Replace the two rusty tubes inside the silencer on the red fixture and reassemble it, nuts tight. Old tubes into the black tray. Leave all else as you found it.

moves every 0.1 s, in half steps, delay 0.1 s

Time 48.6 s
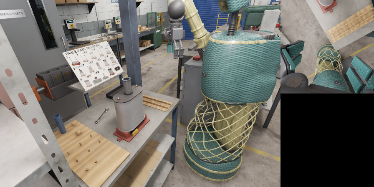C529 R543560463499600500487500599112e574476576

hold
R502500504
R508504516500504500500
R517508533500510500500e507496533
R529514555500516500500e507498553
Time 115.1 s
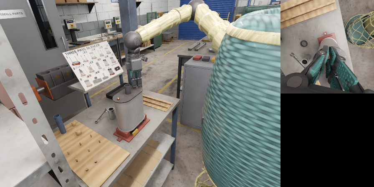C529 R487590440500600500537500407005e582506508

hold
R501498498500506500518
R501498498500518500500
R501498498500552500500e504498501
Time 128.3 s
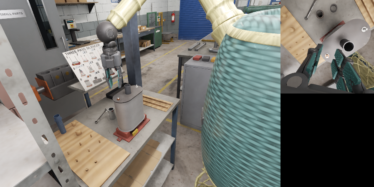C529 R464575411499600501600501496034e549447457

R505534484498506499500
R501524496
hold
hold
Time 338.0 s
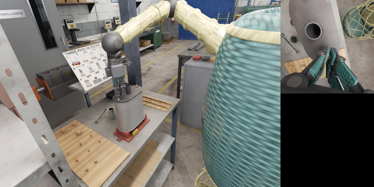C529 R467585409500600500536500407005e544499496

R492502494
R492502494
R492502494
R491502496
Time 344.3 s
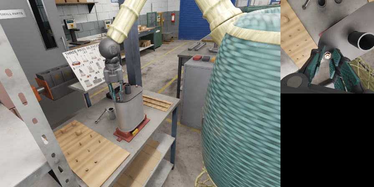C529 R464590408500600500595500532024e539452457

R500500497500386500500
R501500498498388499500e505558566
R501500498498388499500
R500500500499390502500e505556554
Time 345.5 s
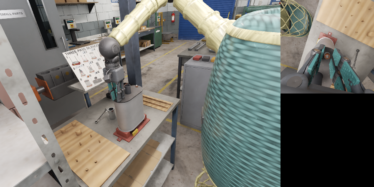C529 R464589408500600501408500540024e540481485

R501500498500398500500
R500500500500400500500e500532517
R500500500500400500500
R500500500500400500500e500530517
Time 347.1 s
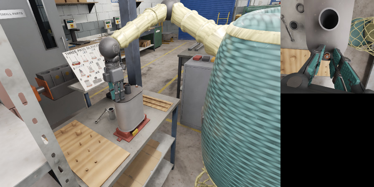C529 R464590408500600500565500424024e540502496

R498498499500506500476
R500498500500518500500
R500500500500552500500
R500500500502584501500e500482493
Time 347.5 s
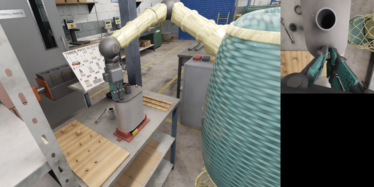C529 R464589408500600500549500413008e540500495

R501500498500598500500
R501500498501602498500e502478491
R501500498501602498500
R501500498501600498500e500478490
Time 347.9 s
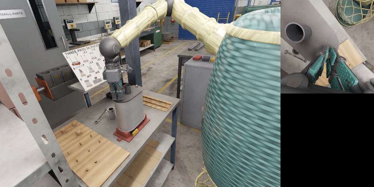C529 R464589408500600500475500403007e541496493

R501500498501600498500
R501500498501602498500e500474487
R501500498501602498500
R501500498501600498500e498472486
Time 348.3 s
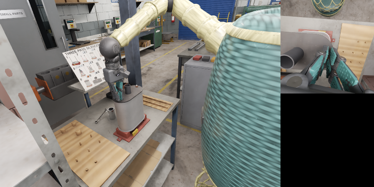C529 R464589408500600500420500440007e541492491

R501500498501600498500
R501500498500602500500e500470483
R501500498501602498500
R500500497501602498500e497470480
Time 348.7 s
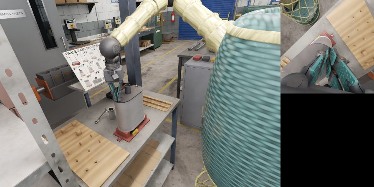C529 R464589408500600500403500523007e541483486

R500500497501604498500
R500500497500604500500e499464474
R500500497500604500500
R500500497500606497500e497460468
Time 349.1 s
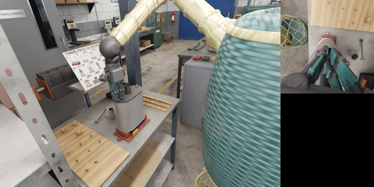C529 R464590408499600500449500586007e541475481

R500500497501606498500e497460468
R500500497500606500500
R500500497500606500500e495452456
R500500497501608498500e493452452
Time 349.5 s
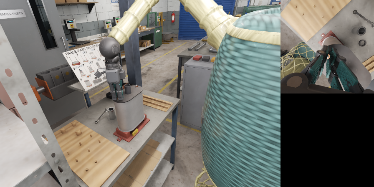C529 R464590408499600500518500598007e540468475

R500500497501610498500
R500500497501612498500e494446438
R500500497500612500500
R500500497500614500500e492444424
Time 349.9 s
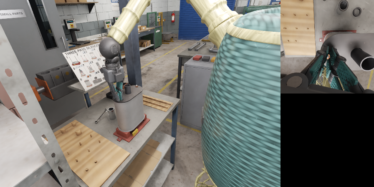C529 R464590408500600500586500551007e539457463

R500500497501616498500
R500500497501616498500e488448410
R500500497501594498500
R498500499500546500500
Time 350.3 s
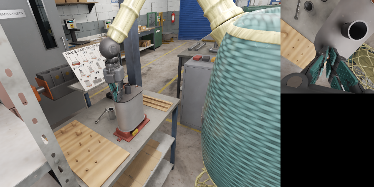C529 R464589408500600500592500462007e537443441

R498500499500512500500
hold
hold
R500500497500492500516
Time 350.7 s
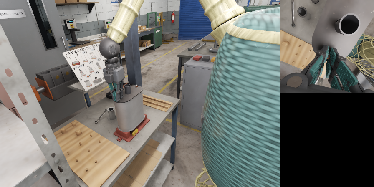C529 R464589408500600500590500457007e537442439

R500500497500480500500
R498500499500442500500e506528552
R500500500500402500500
R500500503500386500500e508556592
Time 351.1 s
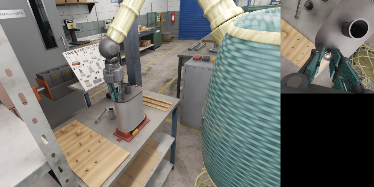C529 R464589408500600500599500487024e537444444

R500500500500384500500
R500500497500388500500e505560579
R501500496500390500500
R500500500498390499500e506556562
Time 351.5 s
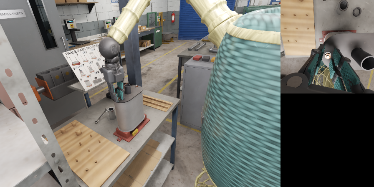C529 R464589408500600501565500576024e539460466

R500500500498390499500e504556558
R500500500499390502500
R501500498499392502500e503546540
R502500497500394500500e501548538
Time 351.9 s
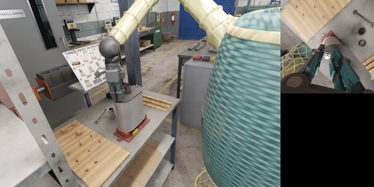C529 R464589408500600500487500599024e540471477

R501500498500396500500
R500502500500396500500e500542530
R500500500500394500500
R500500500499394502500e501538526
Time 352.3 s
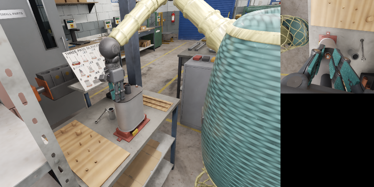C529 R464589408500600500419500559024e540480484

R501500498499396502500
R500500500500398500500e499536522
R498500499500400500500
R498502499500400500500e500530517
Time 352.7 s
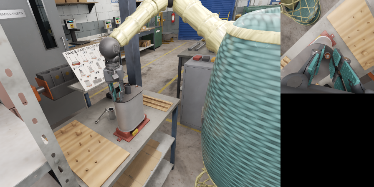C529 R464590408500600500401500485024e540488489

R500500500499400502500
R501500498499400502500e501528516
R501498498500398500500
R500500500500398500500e499526512
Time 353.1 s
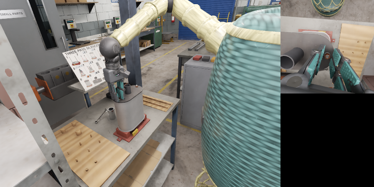C529 R464589408500600500440500420024e540493492

R498500499500400500500
R500500500500400500500e499526512
R500500500499398502500
R500500500499398502500e500524510
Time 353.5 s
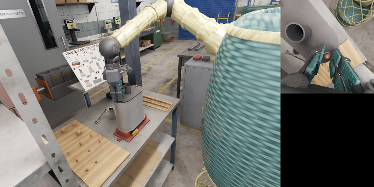C529 R464590408500600500514500401024e540499494

R498500499500400500500
R498500499500420500500e498518506
R500500497500458500500
hold
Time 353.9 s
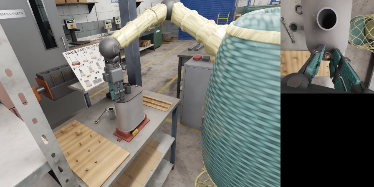C529 R464590408500600500564500423024e540502496

hold
R501500498500508500476
R500500500500518500500
R500500500500550500500
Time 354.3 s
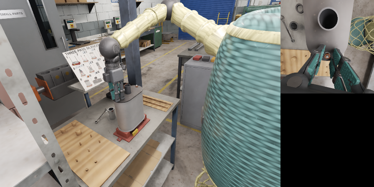C529 R464590408500600500561500420010e540502496

R501500498500584500500e502484494
R500498500500600500500
R501498498501602498500e500480493
R501498498501602498500
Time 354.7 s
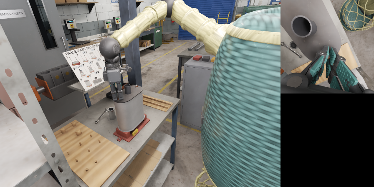C529 R464590408500600500504500400006e540498494

R501498498500602500500e500476487
R501498498501600498500
R501498498501600498500e500476487
R501498498501602498500
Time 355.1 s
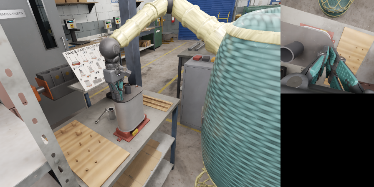C529 R464590408500600500426500433005e541492491

R501498498501602498500e500474487
R501498498501600498500
R501498498501600498500e499470484
R501498498501602498500
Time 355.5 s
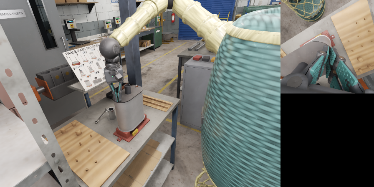C529 R464590408499600500400499494005e541488489

R501498498501602498500e498468479
R501498498501604498500
R501498498500604497500e498464476
R500498497500604497500e497464475
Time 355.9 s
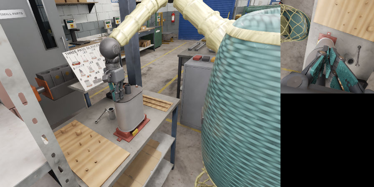C529 R464590408499600500433500574005e541478483

R500498497501606498500e497462470
R500498497501606498500
R500498497501606498500e496454462
R500498497501608498500
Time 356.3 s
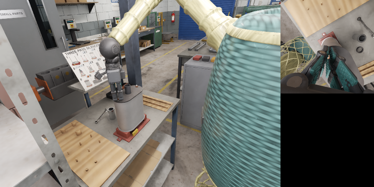C529 R464590408500600500497500600005e540472478

R500498497500610500500e497452455
R500498497500610500500
R500498497501610498500e495448444
R500498497501612498500
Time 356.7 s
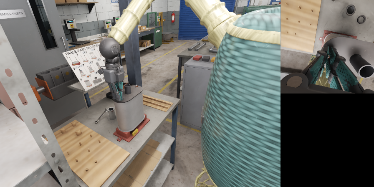C529 R464590408500600500573500569005e540461468

R500498497500614500500e494444428
R500498497501614498500
R500498497501616498500e491446413
R500498497500594500500
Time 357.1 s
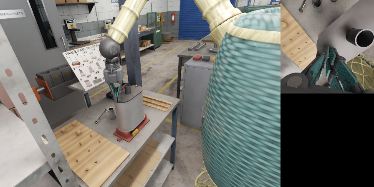C529 R464590408500600500597500477005e537446447

R500498497500546500500
hold
R501498498500500500500
hold
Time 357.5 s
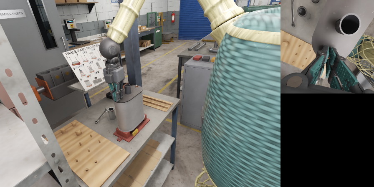C529 R464590408500600500590500457005e537443442

R500498497500496500518
R500498497500492500500
R500498497500468500500e503516530
R501500498500424500500
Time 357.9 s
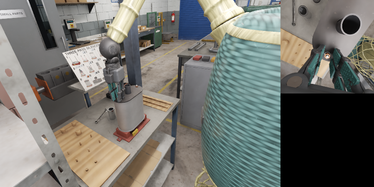C529 R464589408500600500593500462024e537443442

R500502500500394500500e509552584
R500502503500384500500
R499500502500386500500e507560580
R500498497500388500500
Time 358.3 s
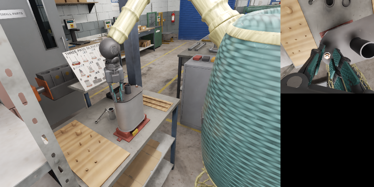C529 R464590408500600500587500549024e539456463

R500500497500388500500e503556562
R500500497500390500500
R500502500500390500500e503552550
R500500500500392500500
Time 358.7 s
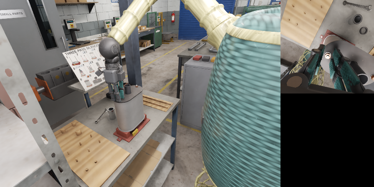C529 R464590408500600501520499598024e540468475

R501500498498394499500e503548542
R501500498498394499500
R500502500499394502500e501542531
R500500500499396502500e503542530
